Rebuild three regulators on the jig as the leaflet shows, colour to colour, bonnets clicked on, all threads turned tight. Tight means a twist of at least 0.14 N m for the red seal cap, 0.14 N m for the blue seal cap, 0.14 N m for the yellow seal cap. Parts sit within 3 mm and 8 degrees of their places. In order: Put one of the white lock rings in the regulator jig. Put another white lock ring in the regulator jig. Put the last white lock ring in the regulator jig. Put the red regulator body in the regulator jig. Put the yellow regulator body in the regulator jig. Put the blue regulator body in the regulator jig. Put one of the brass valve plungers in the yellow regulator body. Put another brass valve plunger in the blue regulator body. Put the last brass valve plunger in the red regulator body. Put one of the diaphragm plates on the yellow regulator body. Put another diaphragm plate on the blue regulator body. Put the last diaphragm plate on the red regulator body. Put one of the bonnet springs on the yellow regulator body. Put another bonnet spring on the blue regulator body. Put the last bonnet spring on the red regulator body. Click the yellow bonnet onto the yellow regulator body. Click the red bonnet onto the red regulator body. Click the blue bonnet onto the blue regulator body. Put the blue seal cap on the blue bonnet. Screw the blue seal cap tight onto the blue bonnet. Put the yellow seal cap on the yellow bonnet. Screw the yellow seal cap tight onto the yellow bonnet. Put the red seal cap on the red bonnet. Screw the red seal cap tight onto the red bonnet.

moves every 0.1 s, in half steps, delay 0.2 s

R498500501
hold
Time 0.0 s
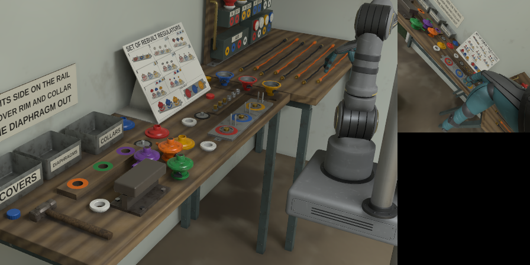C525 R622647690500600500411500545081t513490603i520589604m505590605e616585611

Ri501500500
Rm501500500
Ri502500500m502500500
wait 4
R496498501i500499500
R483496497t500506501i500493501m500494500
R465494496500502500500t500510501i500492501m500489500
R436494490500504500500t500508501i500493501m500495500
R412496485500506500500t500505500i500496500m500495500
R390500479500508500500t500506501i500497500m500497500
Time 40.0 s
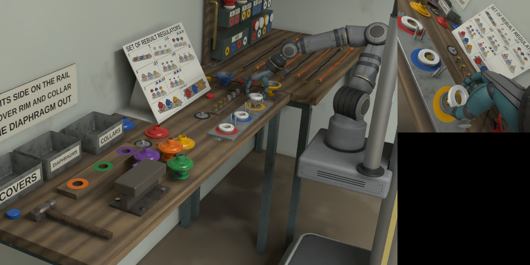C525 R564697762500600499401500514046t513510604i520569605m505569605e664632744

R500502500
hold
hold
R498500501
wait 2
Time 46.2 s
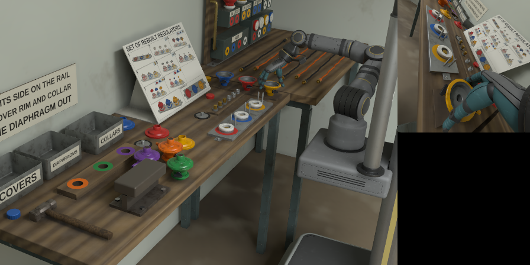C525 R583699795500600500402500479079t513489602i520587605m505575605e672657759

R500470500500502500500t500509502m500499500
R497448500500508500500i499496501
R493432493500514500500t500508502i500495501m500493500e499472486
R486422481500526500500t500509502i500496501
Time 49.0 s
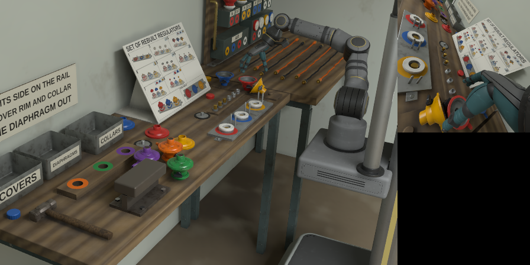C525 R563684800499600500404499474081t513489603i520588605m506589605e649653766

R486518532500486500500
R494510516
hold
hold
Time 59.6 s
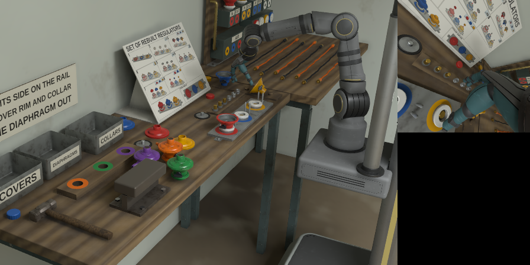C525 R550683762533595501446517583081t512490603i520590604m505590605e626618726

R516500563512540482500
R514500564512540482500
R516502563512540482500
R516502563512540482500
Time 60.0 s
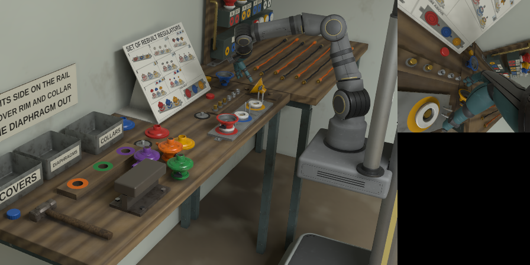C525 R553683772543590498470516594081t512490603i520590604m505590605e618624734

R516502563512540482500
R516500563512540482500
R516500563512538482500
R516502563512538482500
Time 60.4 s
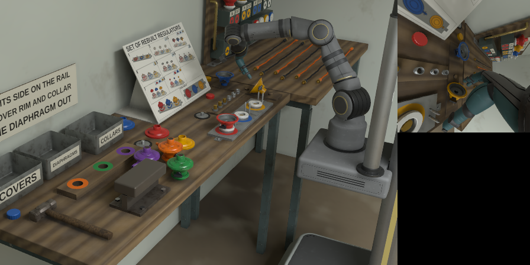C525 R556683783551585492496511599081t512490603i520590604m505590605e609631740

R516508563512540482500
R515518558510538483500
R513532549511534485500
R510540537508528487500
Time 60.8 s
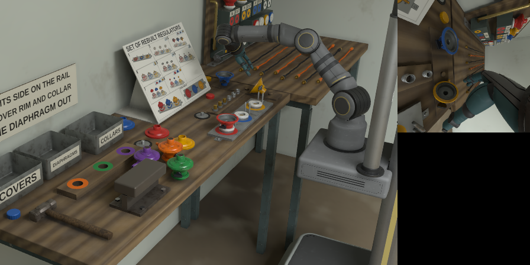C525 R559683794558580484522504598081t512490603i520590604m505590605e599644744

R506540523
R503534510
R502518503502500499500
hold
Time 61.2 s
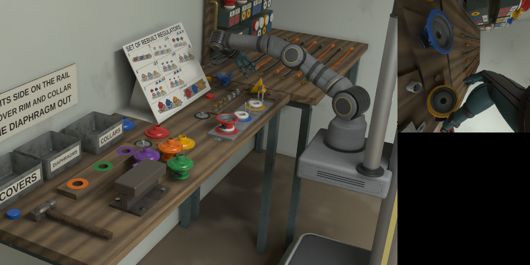C525 R561690800560577478537498593081t512490603i520590604m505590605e593654746

R500500500
hold
hold
R508514497497502490500
R517528493495504476500
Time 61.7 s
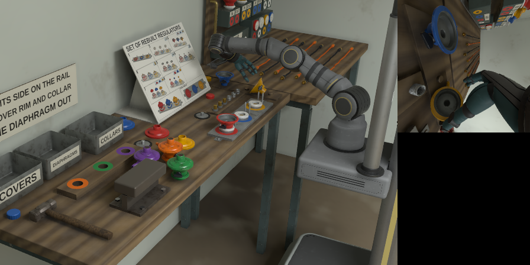C525 R561692800561576478536497593081t512490603i520590604m505590605e593654746

R524544492493504466500e473540490
R526544491493504463500e468542483
R521538492494504467500e470542479
R519530492496504474500e476536483
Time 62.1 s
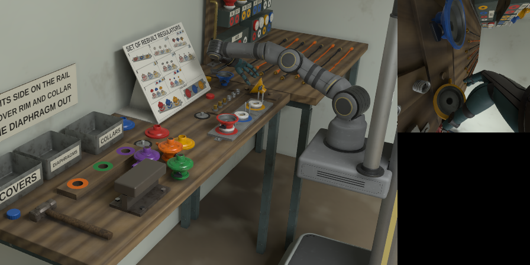C525 R565698799572564474538494592081t512490603i520590604m505590605e590660745

R512520496497502482500e486526488
R509512499e491512494
R504504499499500496500e494506499
R503500500
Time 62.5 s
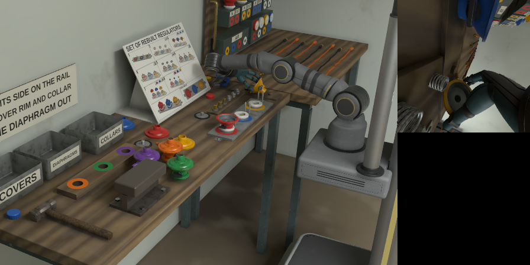C525 R568701798579554472538492592081t512490603i520590604m505590605e586665743

hold
hold
R500500500
hold
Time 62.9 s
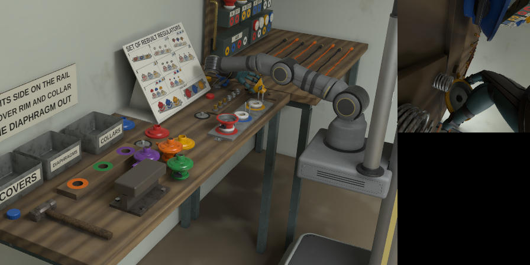C525 R568702798580553472538491592081t512490603i520590604m505590605e586665742

hold
Rt500505501i500494501m500494500
Rt500511501i500489501m500488500
Rt500512501i500487501m500487500
Rt500503500i500498500m500488500
Rt500504501i500499500m500500501
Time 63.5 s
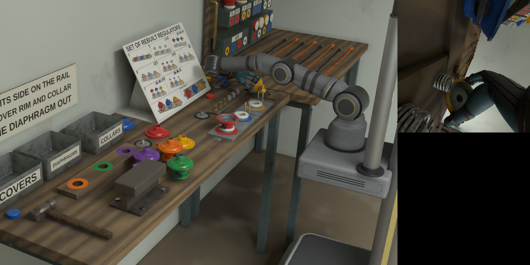C525 R568702798580553472538491592070t513497604i520581605m505578605e586665742

Rt500512502i499495501m500501500
Rt500520502i499491502m500498500
Rt500519501i499490501m500494499
R503498500501500504500t500518500i499487501m500492499
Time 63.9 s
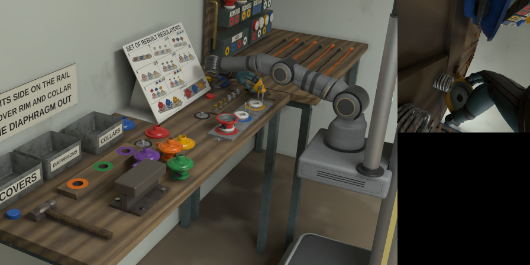C525 R568702798580553472538491592068t513499605i520582605m505578605e586665742

R503494500504500512500i499486501
R507490500508500521500
R509488499511500529500i499489501m500495500
R512486496513500535500
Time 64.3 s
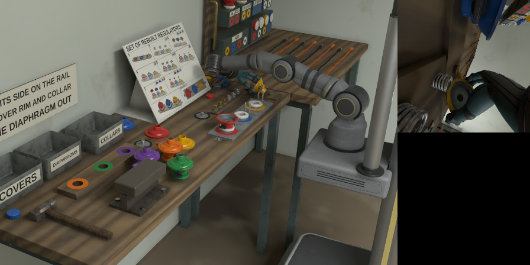C525 R568702798577558473539492592066t513499605i521580605m505575605e588660742

R512486496512500538500
R514488495512500538500
R515488497511500536500
R515488497511500536500
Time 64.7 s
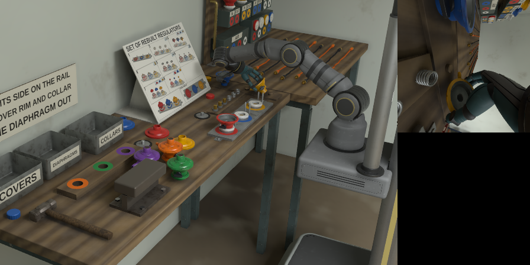C525 R570700797562575478540493591066t513500605i521580605m505575605e595644739

R514490495512500538500
R514492495512500538500
R514492495512500538500
R515492497513500535500
